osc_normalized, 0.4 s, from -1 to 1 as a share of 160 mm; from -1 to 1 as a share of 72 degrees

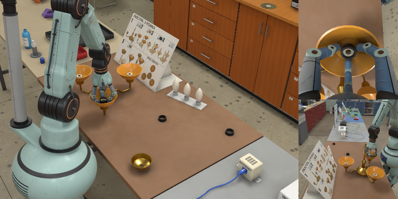R 279 115 108, -1 0 -100, -44 90 0, 45, tips 0 -31 147, 26 15 146, -27 15 147. Base. Camera -629 -1047 1150, 59 56 -58, 69 -72 0

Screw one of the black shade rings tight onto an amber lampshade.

[0.000, 0.000, 0.000, 0.001, 0.001, 0.220, 0.37, 0.000, 0.000, 0.000, 0.000, 0.000, 0.000, 0.000, 0.000, 0.000, 0.000, 0.000, 0.000]
